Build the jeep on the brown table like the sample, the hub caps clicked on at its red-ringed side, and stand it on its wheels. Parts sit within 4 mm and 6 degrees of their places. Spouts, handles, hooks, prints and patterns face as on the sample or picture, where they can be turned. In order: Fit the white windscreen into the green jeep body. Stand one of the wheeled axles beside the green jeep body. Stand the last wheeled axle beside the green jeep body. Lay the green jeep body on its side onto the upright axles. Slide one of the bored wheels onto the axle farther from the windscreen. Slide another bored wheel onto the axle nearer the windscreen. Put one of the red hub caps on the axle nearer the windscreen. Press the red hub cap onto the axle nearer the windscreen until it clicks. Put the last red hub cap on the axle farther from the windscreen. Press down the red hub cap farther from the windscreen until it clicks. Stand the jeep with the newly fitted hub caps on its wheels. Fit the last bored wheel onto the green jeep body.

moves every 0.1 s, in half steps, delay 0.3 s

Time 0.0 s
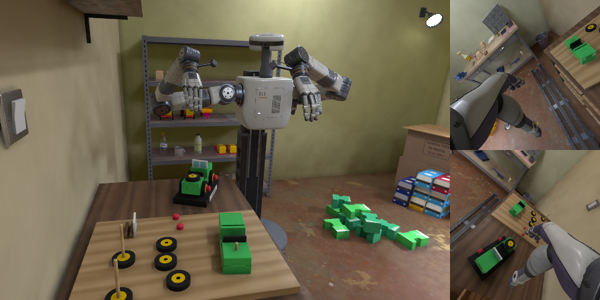C518 R471547549500600500524500403096t515488623i521606624m504606625r487607622l472604602e420555613 L569547517500600500476500597096t515512623i521394624m504394625r487393622l472396602e626528587

hold
R500498500 L500498500
R500490500e500490500 L500490500e500490500
R500478500e500478500 L500478500e500478500
R500466500e500468500 L500466500e500466500
R500458500e500458500 L500458500e500460500
R500450500e498448502 L500450500e498452500
R500444500e498440504 L500444500e498448500
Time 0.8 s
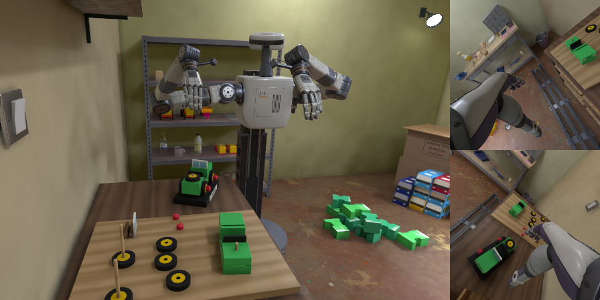C518 R471544549500600500524500403096t515488623i521606624m504606625r487607622l472604602e420551614 L569544517500600500475500597096t515512623i521394624m504394625r487393622l472396602e626524587

R500446500e498442502 L500446500e498448500
R500450500e500450500 L500450500e500452500
R500452500e500454500 L500452500e500452500
R500452500e500452500 L500452500e500452500
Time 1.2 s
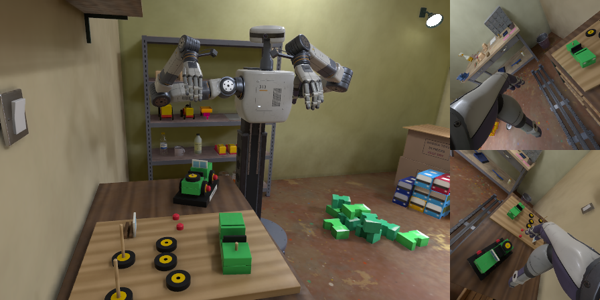C518 R471536549500600500524500403096t515488623i521606624m504606625r487607622l472604602e420543614 L569535516500600500475500597096t515512623i521394624m504394625r487393622l472396602e625517587

R500456500e500456500 L500456500e500454500
R500460500e500460498 L500460500e500458500
R500460500e500460500 L500460500e500460500
R500460500e500460500 L500460500e500460500
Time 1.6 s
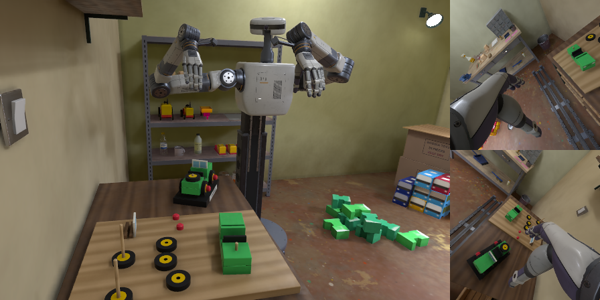C518 R470525549500600500524500403096t515488623i521606624m504606625r487607622l472604602e420532614 L569525516500600500475500597096t515512623i521394624m504394625r487393622l472396602e625507587

R500460500e500460500 L500460500e500460500
R500460500e500462500 L500460500e500460500
R500460500e500460500 L500460500e500460500
R500462500e500462500 L500462500e500460500
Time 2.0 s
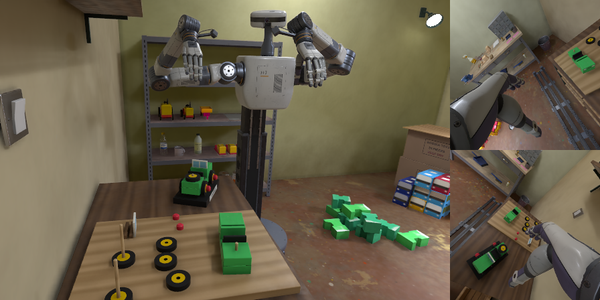C518 R471516549500600500524500403096t515488623i521606624m504606625r487607622l472604602e420522614 L569516517500600500476500597096t515512623i521394624m504394625r487393622l472396602e625497587

R500464500e500464500 L500464500e500462500
R500464500e500464500 L500464500e500464500
R500464500e500466500 L500464500e500466500
R500462500e500464500 L500462500e500464500
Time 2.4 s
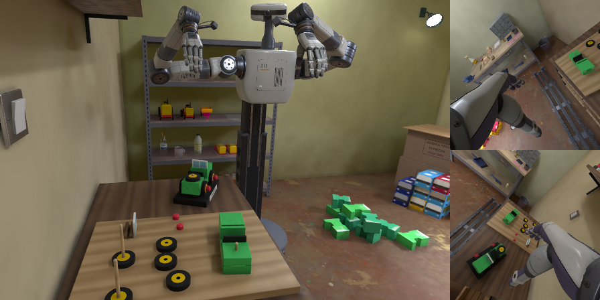C518 R470509549500600500524500403096t515488623i521606624m504606625r487607622l472604602e420516614 L569509517500600500476500597096t515512623i521394624m504394625r487393622l472396602e625491587

R500462500e500462500 L500462500e500462500
R500464500e500464500 L500464500e500462500
R500464500e500464500 L500464500e500464500
R500464500e500464500 L500464500e500464500
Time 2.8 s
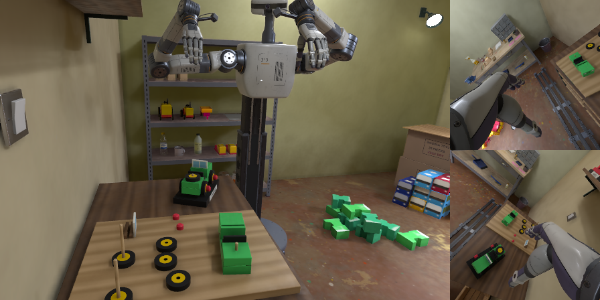C518 R470501549500600500524500403096t515488623i521606624m504606625r487607622l472604602e420507614 L569501516500600500476500597096t515512623i521394624m504394625r487393622l472396602e625482587

R500466500e502468498 L500466500e502466500
R502474500e504480496 L500474500e504468498
R502486500 L500486500e502478498
R500496500
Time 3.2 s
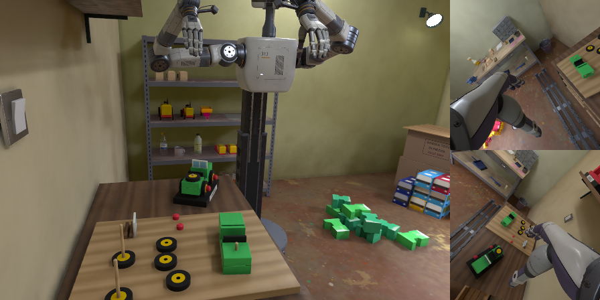C518 R470495549500600500524500403096t515488623i521606624m504606625r487607622l472604602e420502614 L569494517500600500475500597096t515512623i521394624m504394625r487393622l472396602e625476587

hold
hold
hold
hold
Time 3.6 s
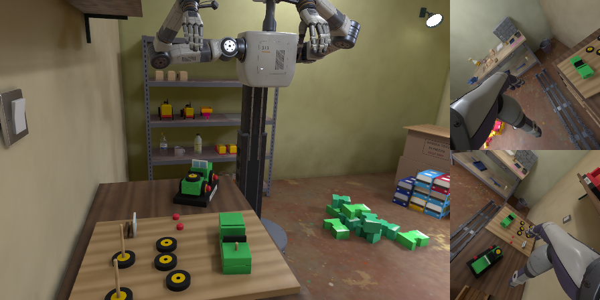C518 R471492549500600500524500403096t515488623i521606624m504606625r487607622l472604602e420499613 L569491517500600500476500597096t515512623i521394624m504394625r487393622l472396602e626472587

hold
B503500498
B508500495
B514500491
B520500487
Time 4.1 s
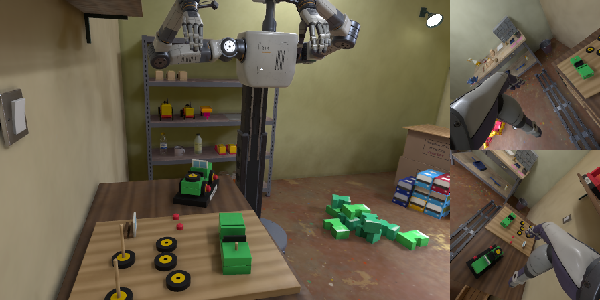C518 R470491549500600500524500403096t515488623i521606624m504606625r487607622l472604602e420499613 L568491516500600500476500597096t515512623i521394624m504394625r487393622l472396602e626472586

B525501483
B531501479
B537501476
B542502473
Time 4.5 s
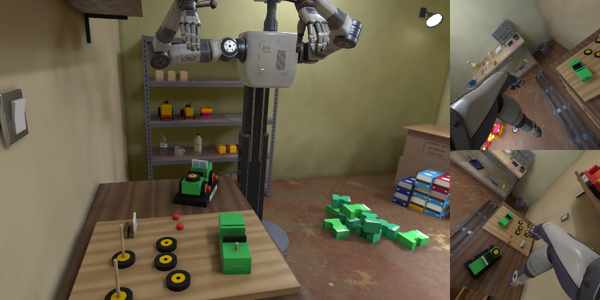C518 R468491544500600500521500402096t515488623i521606624m504606625r487607622l472604602e420499610 L565491508500600500479500598096t515512623i521394624m504394625r487393622l472396602e625472576

B546504470
B550505467
B555506465
B559509462
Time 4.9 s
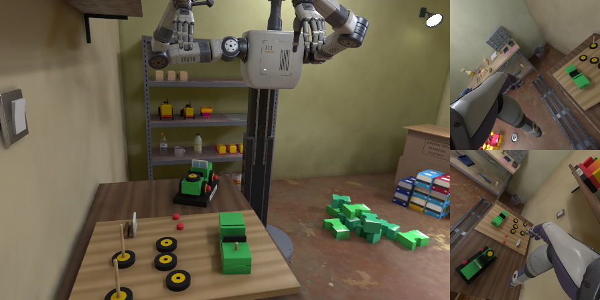C518 R464491536500600500514500401096t515488623i521606624m504606625r487607622l472604602e420499606 L558491493500600500486500599096t515512623i521394624m504394625r487393622l472396602e622472560

B563512460
B565513458
B567515456
B568519455
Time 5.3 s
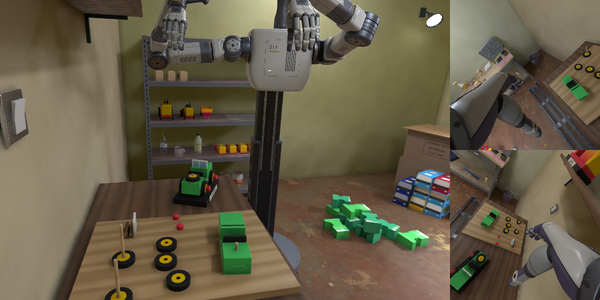C518 R457491521500600500501500400096t515488623i521606624m504606625r487607622l472604602e423499595 L545491467500600500498500600096t515512623i521394624m504394625r487393622l472396602e617472522

B570522455
B570524455
B569527454
B567529454
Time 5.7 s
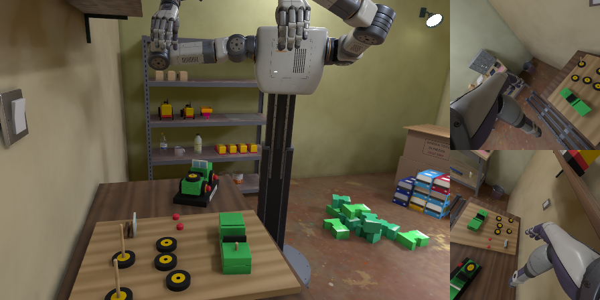C518 R452492508500600500490500401096t515488623i521606624m504606625r487607622l472604602e426499587 L533491444500600500510500599096t515512623i521394624m504394625r487393622l472396602e612472495

B566530454
B563532456
B560534457
B557534458
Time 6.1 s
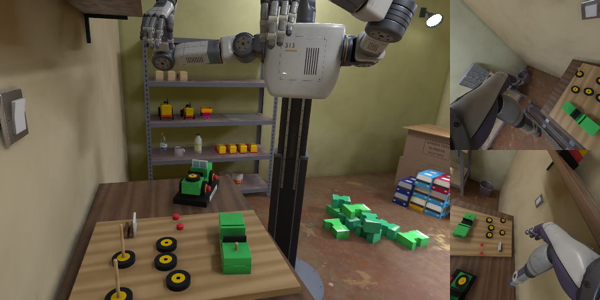C518 R450491494500600500476500403096t515488623i521606624m504606625r487607622l472604602e434499576 L521491419500600500524500597096t515512623i521394624m504394625r487393622l472396602e605472459

B554535459
B550535461
B545533464
B540531467
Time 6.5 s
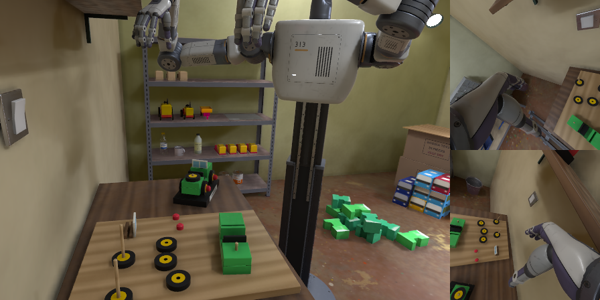C518 R449491483500600500464500407096t515488623i521606624m504606625r487607622l472604602e443499566 L510491399500600500536500593096t515512623i521394624m504394625r487393622l472396602e598472427

B536530469
B532527472
B528525475
B523522479
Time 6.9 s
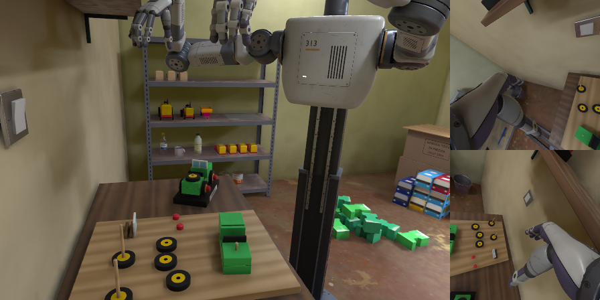C518 R449491474500600500454500411096t515488623i521606624m504606625r487607622l472604602e453499557 L501491385500600500546500589096t515512623i521394624m504394625r487393622l472396602e591472402

B518518483
B514515486
B510511490
B507507494
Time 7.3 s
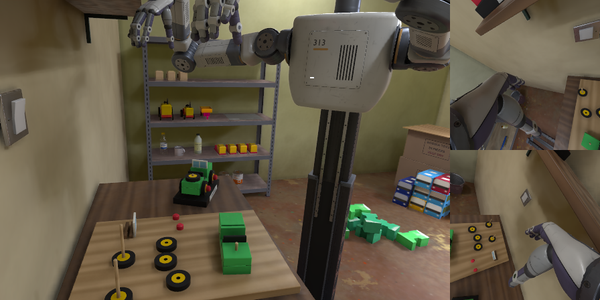C518 R451491469500600500448500415096t515488623i521606624m504606625r487607622l472604602e461499551 L496491376500600500552500585096t515512623i521394624m504394625r487393622l472396602e587472387

hold
L498500502
hold
hold
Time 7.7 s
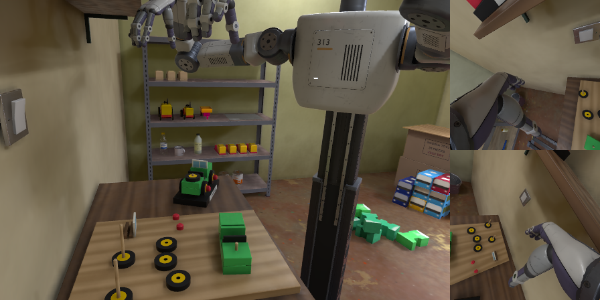C518 R452491468500600500446500416096t515488623i521606624m504606625r487607622l472604602e464499549 L495491374500600500554500584096t515512623i521394624m504394625r487393622l472396602e585472380

hold
hold
hold
hold
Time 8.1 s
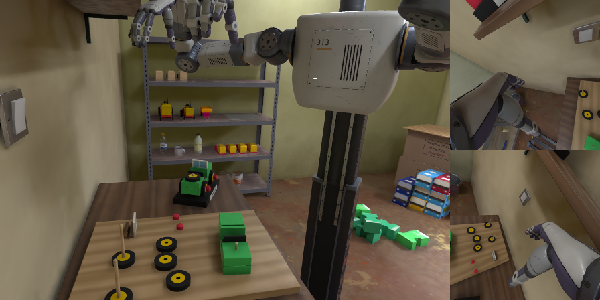C518 R451491468500600500446500416096t515488623i521606624m504606625r487607622l472604602e464499549 L495491374500600500554500584096t515512623i521394624m504394625r487393622l472396602e585472380

hold
hold
Rm500499500
Ri498500500m500485500r500492501l500499501
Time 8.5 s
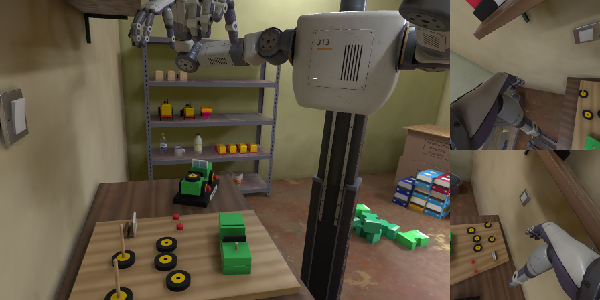C518 R451491468500600500446500416096t515488623i521606624m504606625r487607622l472604602e464499549 L495491374500600500554500584096t515512623i521394624m504394625r487393622l472396602e585472380

Ri496500500m500453485r500462496l502480507
Ri495500500m501445465r502437471l505448498
Rm502459453r502447450l507438471
Ri498500500m502483465r502474452l505459452
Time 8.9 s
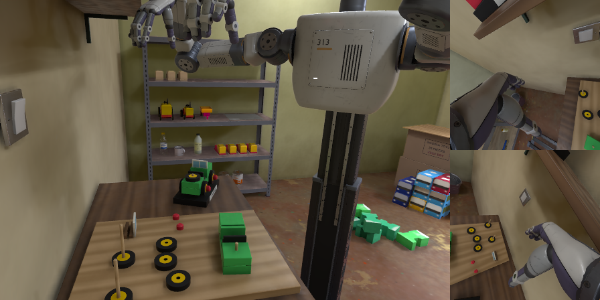C518 R452491468500600500446500416092t515488623i519606624m504585624r487593623l472599605e464499549 L495491374500600500554500584096t515512623i521394624m504394625r487393622l472396602e585472380

Rm501495483r501496473l502487464
Rl500500483
Rr500500497
R498506498500498500500t500511501i500489501m500500499l501501497
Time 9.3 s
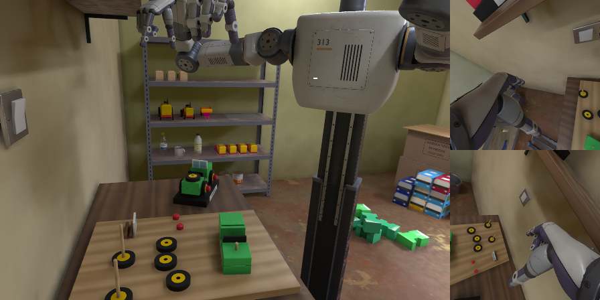C518 R452491468500600500446500416072t515488623i516605624m506544576r490540569l478538565e464499549 L495491374500600500554500584096t515512623i521394624m504394625r487393622l472396602e585472380

R498518498500494500500t500510503i500491503m500500498r500500498l501501498
R493538495500488500500t500506501i500495501m500500499r500500499
R489564491500484500500t500505501i500494501l500500499
R483588488500480500500t501522501i501477501m500500498r500501498l500500498
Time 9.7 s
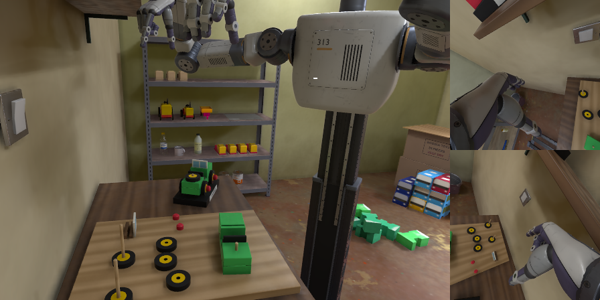C518 R451493468500600500447500415060t515496625i515597626m506544574r490540566l479539560e464501548 L495491374500600500554500584096t515512623i521394624m504394625r487393622l472396602e585472380

R480608484500478500500t502537499i502465497m500500497r500500497l500500497
R480618484500478500500t502539495i503463493m500500497r500500497l501500497
R480622484500478500500t499483498i499517498m500500502r500500502l500500502
R482620484500478500500t498488499i497515500m500500502r500500502l500500502
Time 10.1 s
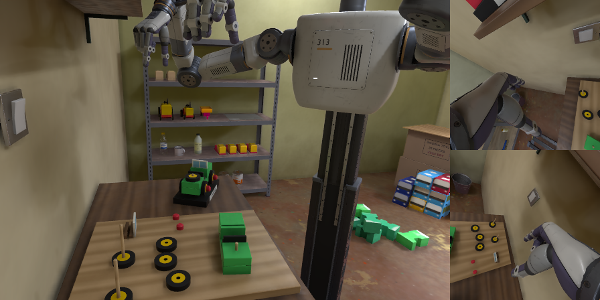C518 R449506466500600500457500410038t516510627i516581628m506544573r490540564l479539559e466513545 L495491374500600500554500584096t515512623i521394624m504394625r487393622l472396602e585472380

R480620484500478502500t498476500i497526501m500500503r500500502
R480620484500480502500t500484499i499516499r500500502l500500501
R480620484500480500500i500515500
R480620484500478500500r500500501
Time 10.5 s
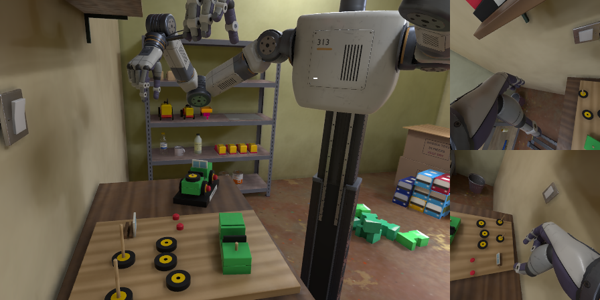C518 R445533462500600500473500404033t515514625i515580626m506543573r490540565l478539559e476535544 L495491374500600500554500584096t515512623i521394624m504394625r487393622l472396602e585472380

R480620484500478500500
R480620484500478502500
R480620484500478502500
R480620484500480502500
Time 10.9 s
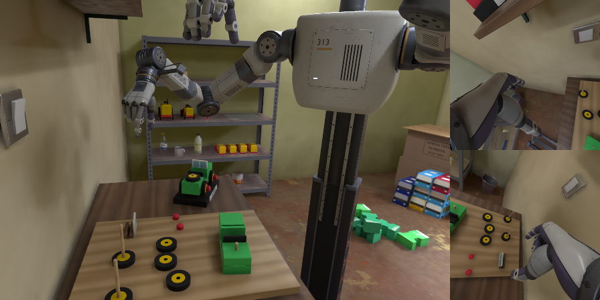C518 R441557459501600500487500401055t515499625i515594626m506543574r490540566l478539560e482543544 L495491374500600500554500584096t515512623i521394624m504394625r487393622l472396602e585472380

R480620484498480500500
R480620484498478500500
R482620484500478500500
R485614485500478502500
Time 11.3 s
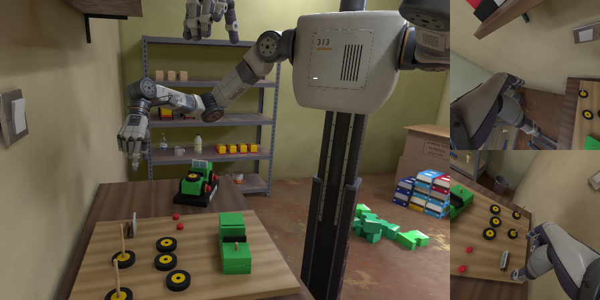C518 R437581456500600500502500400055t515499625i515595626m506543574r490540566l478539560e485548540 L495491374500600500554500584096t515512623i521394624m504394625r487393622l472396602e585472380

R485602487500478502500
R489578491498480502500
R493554493500486500500
R498530496500492500500
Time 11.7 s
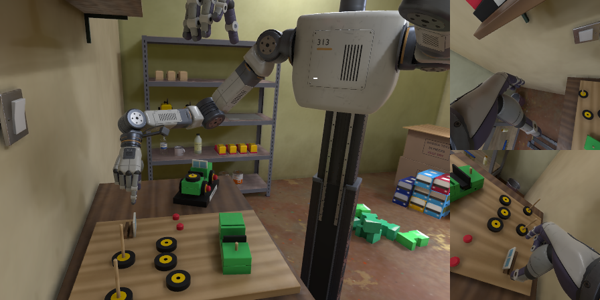C518 R434601453500600500515500401055t515499625i515595626m506543574r490540566l478539560e485551533 L494491374500600500554500584096t515512623i521394624m504394625r487393622l472396602e585472380

hold
hold
hold
hold
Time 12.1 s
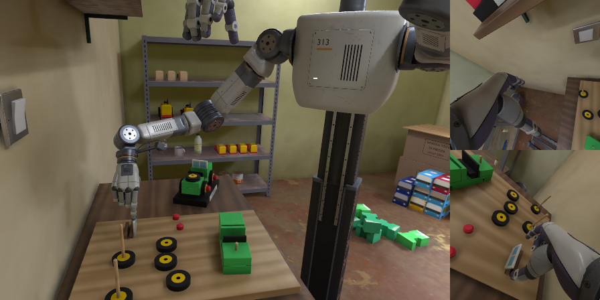C518 R433612452501600500524500403055t515499625i515595626m506543574r490540566l478539560e484553526 L495491374500600500554500584096t515512623i521394624m504394625r487393622l472396602e585472380

R498504500
R498512500
R500524500
R500532500
R500536500
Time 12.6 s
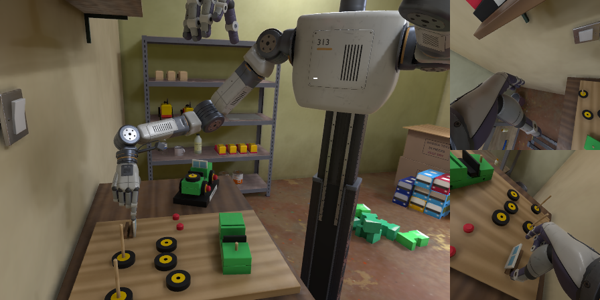C518 R432612452500600500524500403055t515499625i515595626m506543574r490540566l478539560e484553526 L495491374500600500554500584096t515512623i521394624m504394625r487393622l472396602e585472380

R500534498500500502500t500504500i500495500
R500526498t500510500i500489500
R500518500t500510500i500489500
Rt500510500i500490500
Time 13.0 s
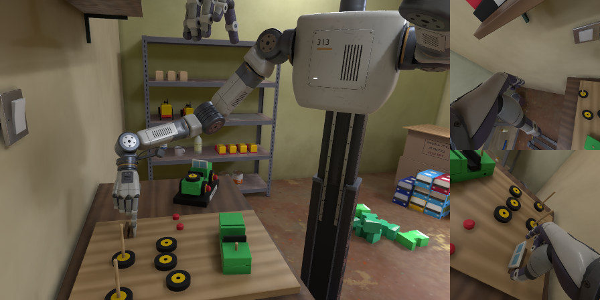C518 R432619452500600500524500403054t515500625i515593626m506543574r490540566l478539560e485554523 L495491374500600500554500584096t515512623i521394624m504394625r487393622l472396602e585472380

Rt500498500i501500500
R500502500t500508500i501490500m500500499r500500499l501500499
Rt501520499i502479498m500500497r500500497l501500497
Rt501530496i502472495
